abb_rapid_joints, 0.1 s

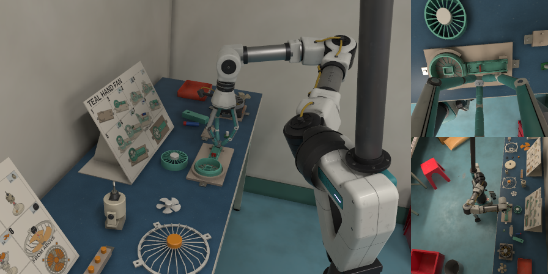R joints 74 133 -66 120 -72 80 -42, 248 -538 83, 0 -1 -100, -85 -53 0, 13, tips 0 -14 199, 11 6 199, -11 6 199. Torso joints 166. Base. Camera 547 600 760, -19 -85 -49, -98 17 8
MoveAbsJ [73.9,133.4,-65.6,120.2,-72.5,80.3,-42.3], vmax, fine, tool0;
g_MoveTo 13.4;
Set_thumb [0.0,-13.6,198.9];
Set_index [11.1,6.1,198.9];
Set_middle [-11.3,6.5,199.2];
Set_torso [165.8];
Set_base [0.0,0.0,0.0];

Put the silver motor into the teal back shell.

MoveAbsJ [70.2,126.5,-59.1,125.8,-73.6,80.1,-32.9], vmax, fine, tool0;
g_MoveTo 0.5;
Set_thumb [0.0,-6.2,196.6];
Set_index [1.8,0.8,195.1];
Set_middle [-2.1,0.6,196.0];
Set_base [0.0,0.2,0.0];
